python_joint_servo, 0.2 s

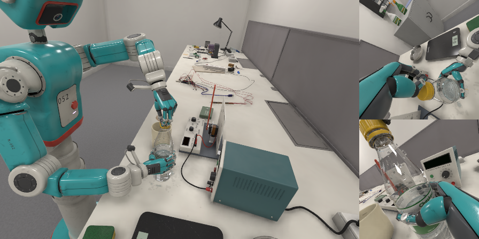R joints 20 16 -12 84 96 -39 1, 411 -42 95, 8 98 -17, 99 -6 10, 52, tips 18 0 82, 16 63 82, 5 61 83, -8 62 80, -19 69 67. L joints 112 16 -99 86 88 -53 30, 405 -54 220, 0 -1 -100, -71 70 -1, 0, tips 14 -35 77, 15 -39 82, 5 -41 83, -6 -28 37, -14 -27 34. Torso joints 298. Camera 483 -479 493, -6 85 -52, 99 12 8
right.servo_j([0.347, 0.280, -0.214, 1.464, 1.679, -0.685, 0.026])
right.gripper.move(0.052)
right.move_thumb(0.018, 0.000, 0.082)
right.move_index(0.016, 0.063, 0.082)
right.move_middle(0.005, 0.061, 0.083)
right.move_ring(-0.008, 0.062, 0.080)
right.move_little(-0.019, 0.069, 0.067)
left.servo_j([1.960, 0.283, -1.731, 1.500, 1.538, -0.920, 0.519])
left.gripper.move(0.000)
left.move_thumb(0.014, -0.035, 0.077)
left.move_index(0.015, -0.039, 0.082)
left.move_middle(0.005, -0.041, 0.083)
left.move_ring(-0.006, -0.028, 0.037)
left.move_little(-0.014, -0.027, 0.034)
torso.move(0.298)

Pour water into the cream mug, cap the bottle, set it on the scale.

right.servo_j([0.348, 0.284, -0.209, 1.450, 1.686, -0.692, 0.024])
right.gripper.move(0.037)
right.move_thumb(0.014, 0.046, 0.068)
right.move_index(0.014, 0.036, 0.080)
right.move_middle(0.003, 0.043, 0.080)
right.move_ring(-0.008, 0.055, 0.080)
left.servo_j([1.958, 0.288, -1.733, 1.505, 1.536, -0.919, 0.519])
left.gripper.move(0.002)
left.move_thumb(0.011, -0.026, 0.081)
left.move_index(0.015, -0.038, 0.082)
left.move_middle(0.004, -0.038, 0.082)
left.move_ring(-0.006, -0.027, 0.038)
left.move_little(-0.014, -0.027, 0.035)
